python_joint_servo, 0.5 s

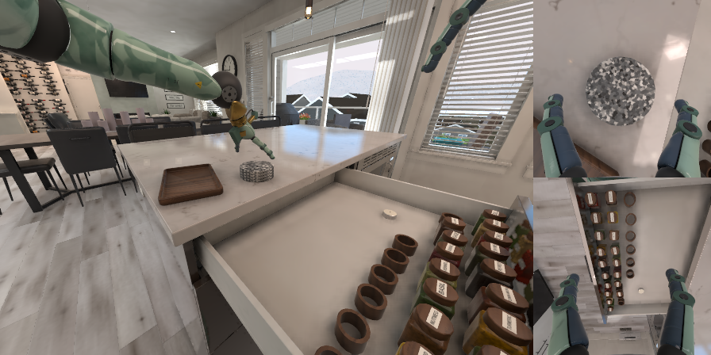R joints 108 8 -85 90 105 -97 -7, 352 66 373, 0 0 -100, 0 100 0, 83, tips 0 -50 96, 0 49 97. L joints 103 91 -115 103 -110 49 -57, 380 437 210, 49 11 -87, 23 -97 0, 83, tips 0 57 91, 0 -61 90. Torso joints 445. Camera 94 71 334, 62 69 -38, 74 -67 0
right.servo_j([1.891, 0.141, -1.488, 1.566, 1.840, -1.690, -0.119])
right.gripper.move(0.083)
right.move_thumb(0.000, -0.050, 0.096)
right.move_index(0.000, 0.049, 0.097)
left.servo_j([1.796, 1.595, -2.010, 1.795, -1.919, 0.853, -0.997])
left.gripper.move(0.083)
left.move_thumb(0.000, 0.057, 0.091)
left.move_index(0.000, -0.061, 0.090)
torso.move(0.445)

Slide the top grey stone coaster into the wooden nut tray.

right.servo_j([1.892, 0.141, -1.488, 1.567, 1.840, -1.690, -0.118])
left.servo_j([1.705, 1.507, -2.063, 1.694, -1.938, 0.707, -0.952])
left.move_thumb(0.000, 0.062, 0.090)
